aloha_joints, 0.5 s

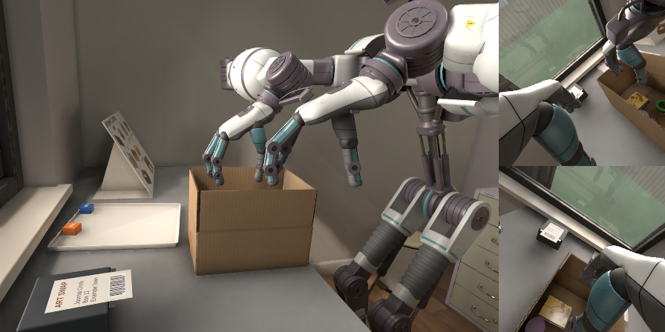R joints 109 23 -92 118 49 -93 97, 625 89 985, -4 0 -100, 100 -6 -4, 71, tips 21 12 153, 30 103 155, 5 104 155. L joints 96 82 -72 137 63 -63 45, 556 292 1045, 1 -1 -100, -97 26 -1, 119, tips 21 14 152, 30 -130 154, 6 -130 155. Torso joints 468. Base. Camera 827 718 1177, -33 -91 -25, -95 32 7
[1.681, 1.436, -1.256, 2.390, 1.103, -1.104, 0.787, 1.00, 0.021, 0.014, 0.152, 0.030, -0.130, 0.154, 0.006, -0.130, 0.155, 1.903, 0.406, -1.611, 2.051, 0.861, -1.629, 1.696, 0.60, 0.021, 0.012, 0.153, 0.030, 0.103, 0.155, 0.005, 0.104, 0.155, 0.468, 0.000, 0.000, 0.000]

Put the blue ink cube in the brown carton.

[1.684, 1.437, -1.254, 2.391, 1.106, -1.106, 0.786, 1.00, 0.021, 0.014, 0.152, 0.030, -0.130, 0.154, 0.006, -0.131, 0.155, 1.955, 0.518, -1.578, 1.979, 0.911, -1.547, 1.537, 0.60, 0.021, 0.013, 0.153, 0.030, 0.103, 0.155, 0.005, 0.104, 0.155, 0.467, 0.000, 0.000, 0.000]
